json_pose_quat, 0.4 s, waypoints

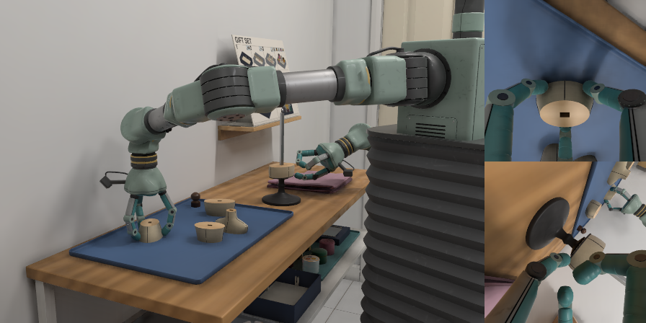R 468 81 916, 31 84 -44, 15 41 90, 10, tips 0 0 147, 16 10 108, -17 10 108. L 443 600 861, 0 0 -100, 99 -13 0, 57, tips 0 35 146, 31 -17 146, -33 -19 147. Base. Camera -539 1095 1228, 77 -61 -19, -62 -78 -1
{"right": {"position": [0.468, 0.081, 0.916], "rotation": [0.094, 0.150, 0.834, 0.523], "gripper": 0.010, "thumb": [0.000, 0.000, 0.147], "index": [0.016, 0.010, 0.108], "middle": [-0.017, 0.010, 0.108]}, "left": {"position": [0.443, 0.600, 0.861], "rotation": [0.000, 0.750, 0.661, -0.002], "gripper": 0.057, "thumb": [0.000, 0.035, 0.146], "index": [0.031, -0.017, 0.146], "middle": [-0.033, -0.019, 0.147]}, "base": [0.000, 0.000, 0.000]}

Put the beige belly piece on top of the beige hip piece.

{"right": {"thumb": [0.000, 0.000, 0.146], "index": [0.016, 0.009, 0.108], "middle": [-0.017, 0.010, 0.109]}, "left": {"position": [0.443, 0.600, 0.884], "gripper": 0.042, "thumb": [0.000, 0.023, 0.143], "index": [0.014, -0.012, 0.141], "middle": [-0.015, -0.008, 0.141]}}
